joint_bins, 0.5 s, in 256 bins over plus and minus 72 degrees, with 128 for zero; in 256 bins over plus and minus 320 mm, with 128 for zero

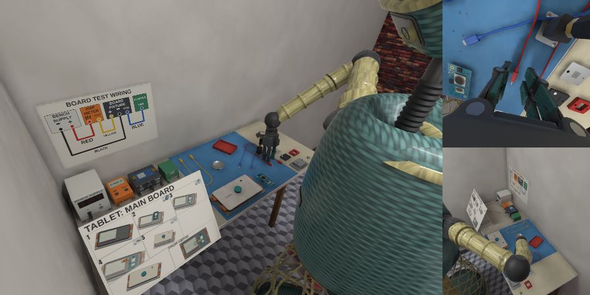R joints 54 111 86 131 79 56 52, 287 -585 49, -7 5 -100, -52 -86 -1, 29. Torso joints 759. Base. Camera 327 486 853, 18 -79 -59, -97 -25 4

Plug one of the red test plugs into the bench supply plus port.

128 127 127 127 127 127 128 66 128 128 128 128
